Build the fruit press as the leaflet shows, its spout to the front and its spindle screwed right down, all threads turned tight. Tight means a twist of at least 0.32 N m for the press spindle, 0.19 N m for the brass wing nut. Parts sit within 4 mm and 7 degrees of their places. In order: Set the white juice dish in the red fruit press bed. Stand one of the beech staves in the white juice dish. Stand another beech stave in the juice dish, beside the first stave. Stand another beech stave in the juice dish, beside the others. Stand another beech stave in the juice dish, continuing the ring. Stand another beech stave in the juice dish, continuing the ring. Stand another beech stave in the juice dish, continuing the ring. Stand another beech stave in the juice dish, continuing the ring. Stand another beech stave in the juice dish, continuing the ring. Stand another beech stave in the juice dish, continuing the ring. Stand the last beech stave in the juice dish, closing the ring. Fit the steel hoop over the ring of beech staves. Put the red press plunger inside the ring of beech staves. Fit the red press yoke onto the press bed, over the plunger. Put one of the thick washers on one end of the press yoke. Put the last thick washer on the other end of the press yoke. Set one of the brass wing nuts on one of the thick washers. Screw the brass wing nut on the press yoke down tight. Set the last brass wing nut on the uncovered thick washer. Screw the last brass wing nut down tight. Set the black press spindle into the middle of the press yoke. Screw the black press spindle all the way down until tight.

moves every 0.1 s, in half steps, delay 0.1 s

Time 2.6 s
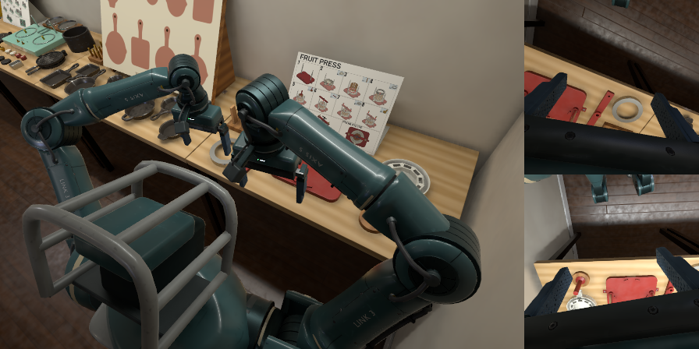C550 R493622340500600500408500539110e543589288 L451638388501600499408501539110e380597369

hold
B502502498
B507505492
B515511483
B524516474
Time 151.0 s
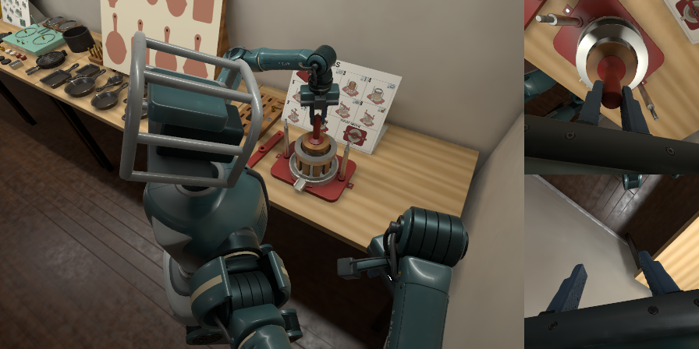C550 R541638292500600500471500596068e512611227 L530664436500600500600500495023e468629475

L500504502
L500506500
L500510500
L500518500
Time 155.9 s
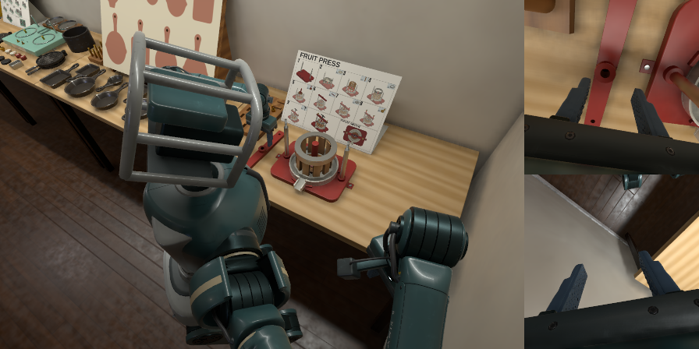C550 R541638291500600500471500596068e512611227 L482709463499600500579500439055e410637470

L494520509
L497506504
L500500500
hold
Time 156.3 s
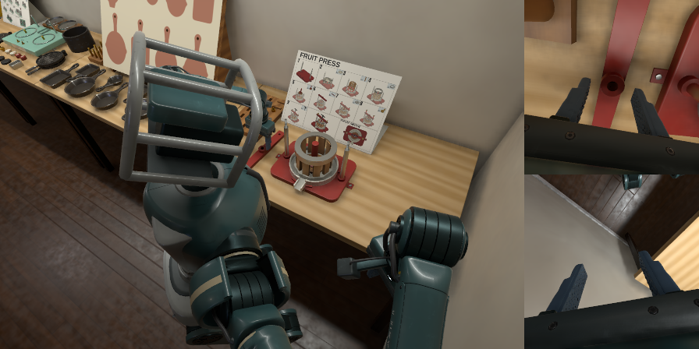C550 R541638291500600500471500596068e512611227 L481713465500600500578500438055e409637470

L500504498500502500500
L500520498
L500536498
L502544498502500498500
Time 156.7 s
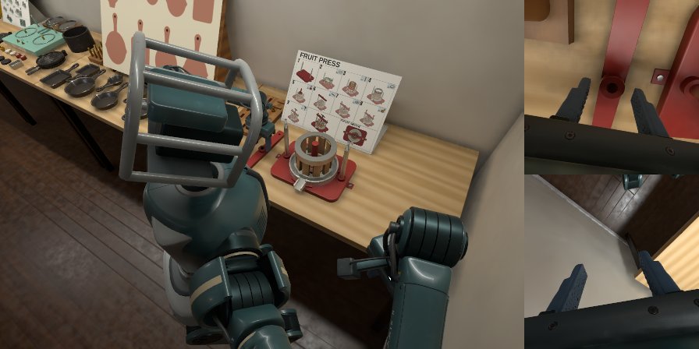C550 R541638291500600500471500596068e512611227 L481717464500600500578500437055e411637471

L500540498502500498460
L500524498500500500460
L500510500500500500460
L500502500500500500460
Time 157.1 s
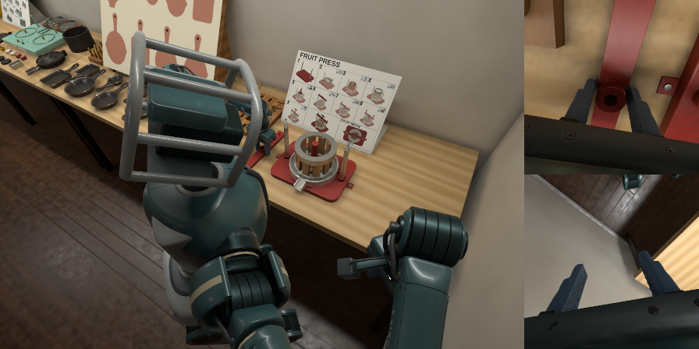C550 R541638292500600500471500596068e512611227 L481723464500600501578500437034e413637472

L500500498500500500466
L500500498500500500500
L500496498e494504499
L501478496500502500500e489504496
L503450496500504500500e481504493
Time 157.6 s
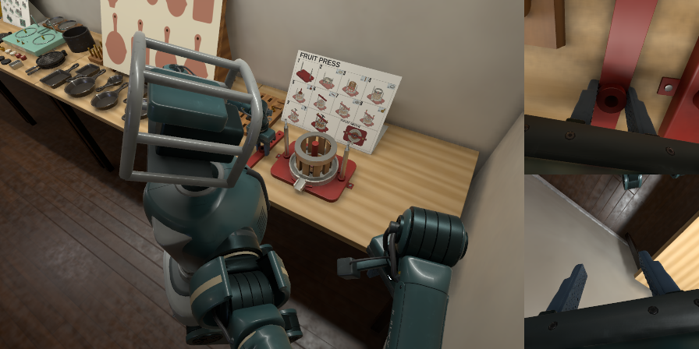C550 R541638292500600500471500596068e512611227 L481723464500600500578500437034e412638472

L509414494500512498500
L512386488500518500500
L515372484500522500500
L515370484500524498500
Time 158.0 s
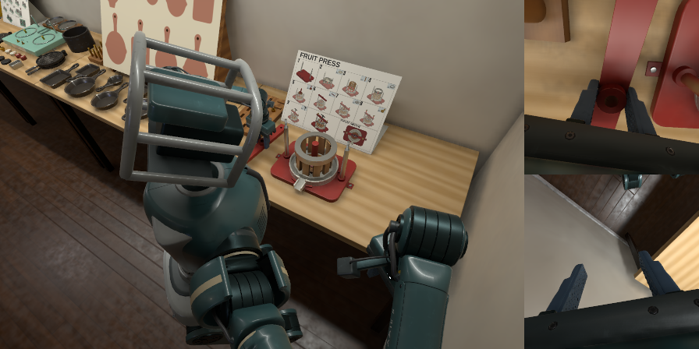C550 R541638292500600500471500596068e512611227 L483705462500600500571500430034e409638470

L515370486502524498500
L515372484502526500500e530506513
L520380477500534500500e547504523
L525390472500544498500e559496525
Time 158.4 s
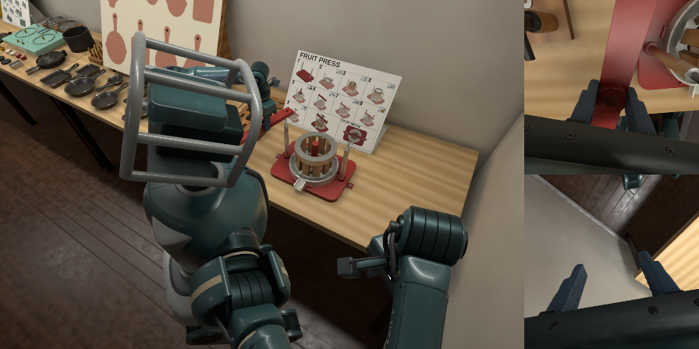C550 R541638292500600500471500596068e512611227 L486679459500600500556500417034e415638473

L533424461500560498500
L539458454500572500500
L542482449500578500500
L541490450500576500500
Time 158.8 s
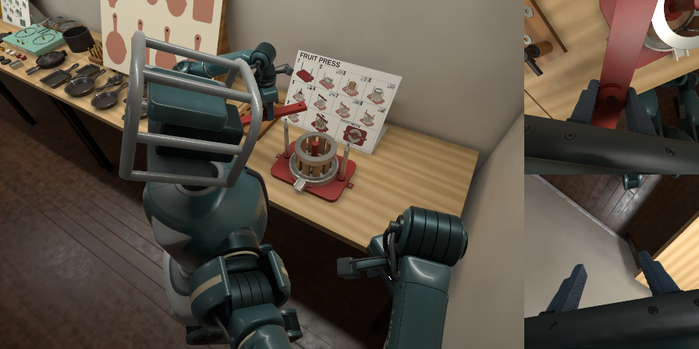C550 R541638292500600500471500596068e512611227 L493666450500600500513500401034e428636477

L542494449500578500500
L539494450500576500500
L534494457500564500500
L524492470500544500500
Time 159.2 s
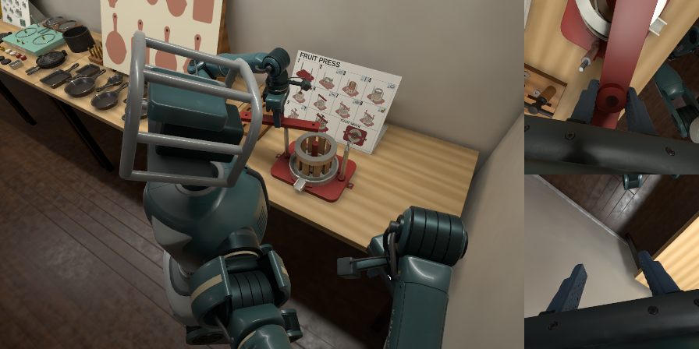C550 R541638292500600500471500596068e512611227 L501666440500600500458500409034e442634479

L513492484500524500500
L503494494
hold
hold
